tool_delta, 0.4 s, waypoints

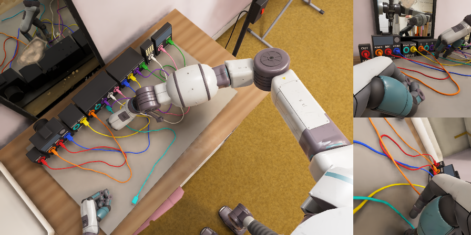R -257 1063 348, -34 86 37, -77 -3 -64, 13, tips 20 35 154, 23 82 156, 8 55 93. L -283 1088 18, 32 79 52, 60 26 -76, 0, tips 47 -78 126, 30 -53 81, 8 -50 80. Base. Camera 1095, 0 95 31, 100 0 0

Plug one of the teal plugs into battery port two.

R502501504500499500487t501510499i501488499m500500500 L500500500t499498500i500501499m500500500 B500500500
